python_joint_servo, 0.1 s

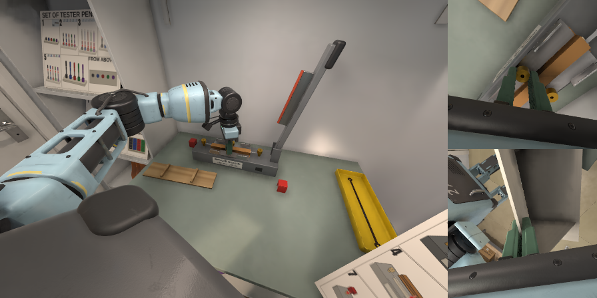R joints 154 65 -110 107 -40 107 -8, 353 -311 281, -41 28 -87, 72 -49 -50, 3. L joints 118 48 -95 83 93 -87 -8, 573 324 90, 1 -2 -100, 68 73 -1, 19. Torso joints 425. Base. Head 37 39. Camera 173 51 484, 62 46 -63, 60 -80 0
right.servo_j([2.692, 1.140, -1.927, 1.865, -0.698, 1.866, -0.140])
right.gripper.move(0.003)
left.servo_j([2.056, 0.841, -1.654, 1.456, 1.622, -1.513, -0.134])
left.gripper.move(0.019)
torso.move(0.425)
base.move(0.000, 0.000, 0.000)
head.move(0.641, 0.681)

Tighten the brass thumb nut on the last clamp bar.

right.servo_j([2.692, 1.139, -1.927, 1.862, -0.693, 1.868, -0.139])
right.gripper.move(0.000)
left.servo_j([2.046, 0.842, -1.641, 1.463, 1.603, -1.525, -0.606])
left.gripper.move(0.000)
head.move(0.640, 0.680)
